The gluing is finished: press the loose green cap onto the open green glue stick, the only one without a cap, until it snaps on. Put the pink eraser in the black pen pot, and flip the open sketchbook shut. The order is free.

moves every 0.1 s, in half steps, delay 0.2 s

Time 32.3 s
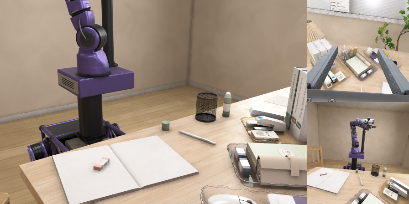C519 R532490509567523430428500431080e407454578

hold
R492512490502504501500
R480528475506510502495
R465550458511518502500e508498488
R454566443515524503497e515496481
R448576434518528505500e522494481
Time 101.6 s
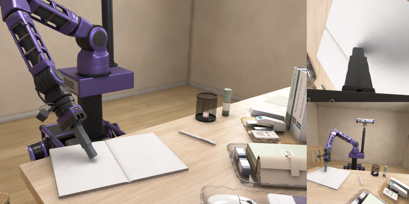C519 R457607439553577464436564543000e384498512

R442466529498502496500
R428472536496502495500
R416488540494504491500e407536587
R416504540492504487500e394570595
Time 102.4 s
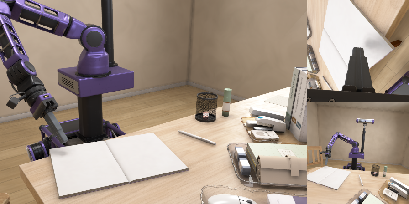C519 R430602452559568456445573541000e353512546

R441520531e467578586
R463520523e484554554
R485512512500500500500e493526524
R495504504e498506506
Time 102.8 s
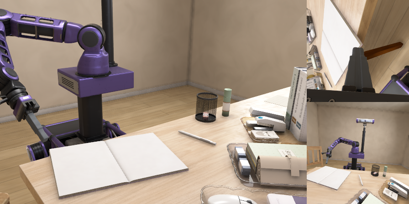C519 R415606461562562452451579538000e345529565

hold
hold
R504522498
R509542494500498500500
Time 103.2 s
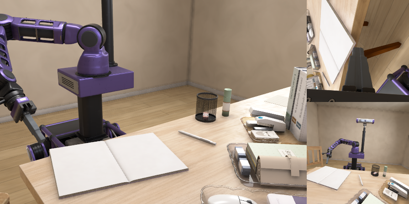C519 R414606461562562452451579538000e345530566

R520538484
R529518478
R533508476
R529500478
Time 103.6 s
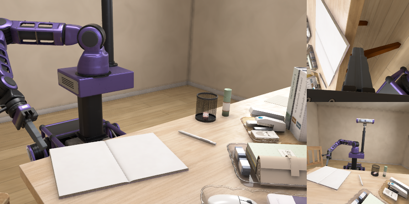C519 R417613459563561452451579537000e345534560

R520480484
R513460492
R512446493
R516440494
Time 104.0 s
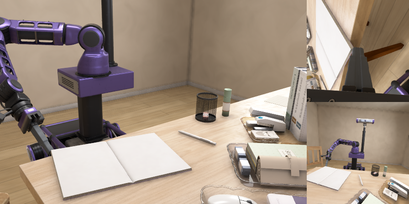C519 R422609455562562452451579538000e347530554

R525428495
R533420500
R545418508
R552422515
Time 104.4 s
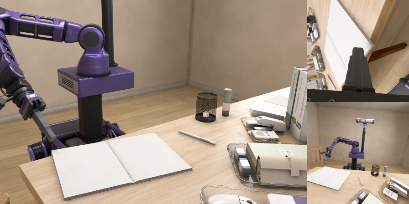C519 R427596454562562452451579538000e349517554

R561430521
R564440526
R571450530
R576458533
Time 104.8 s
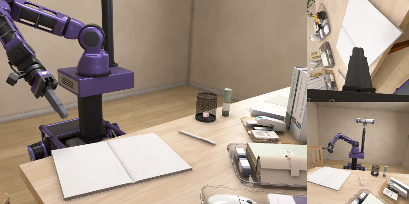C519 R440579458562562452451578538000e355501553

R581468534
R584478536
R586490537
R586502537501498498500
